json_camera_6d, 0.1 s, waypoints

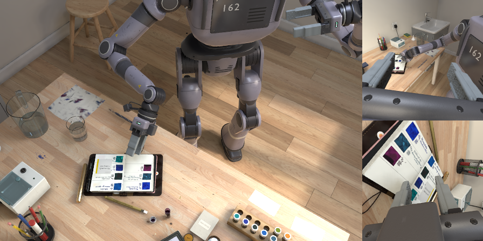R -165 108 1242, -35 93 13, -29 2 -96, 45. L 332 -288 1049, -98 14 15, 1 -69 72, 94. Camera 1137, 1 -61 -79
{"right": {"position": [-0.165, 0.108, 1.242], "rotation": [0.888, 0.376, -0.267, -0.295, 0.017, -0.955], "gripper": 0.045}, "left": {"position": [0.332, -0.288, 1.049], "rotation": [-0.210, -0.710, -0.672, 0.014, -0.689, 0.724], "gripper": 0.094}}

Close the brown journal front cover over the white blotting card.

{"right": {"position": [-0.147, 0.126, 1.258], "rotation": [0.864, 0.407, -0.297, -0.324, -0.003, -0.946], "gripper": 0.045}, "left": {"position": [0.332, -0.288, 1.049], "rotation": [-0.209, -0.710, -0.672, 0.014, -0.689, 0.724], "gripper": 0.094}}
